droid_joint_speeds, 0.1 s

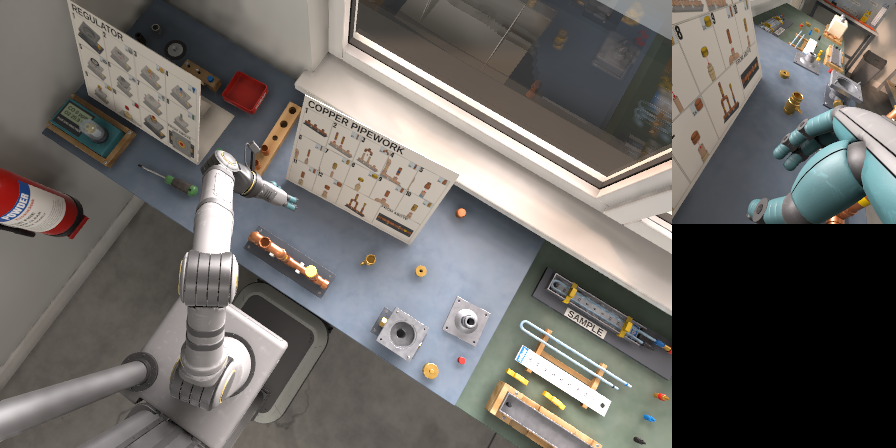R joints -13 40 24 96 123 -75 -14, 487 117 150, 31 -4 -95, -10 -99 0, 39, tips 13 13 104, 18 65 105, 3 65 105. Torso joints 573. Base. Camera 316 -131 1176, 17 9 -98, 55 -84 2

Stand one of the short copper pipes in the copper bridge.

[-0.48, 0.63, -0.02, -0.69, -0.28, -0.09, 0.10, 0.52, 0.000, 0.000, 0.000, 0.000, 0.000, 0.000, 0.000, 0.000, 0.000, 0.000, 0.000, 0.000, 0.00]
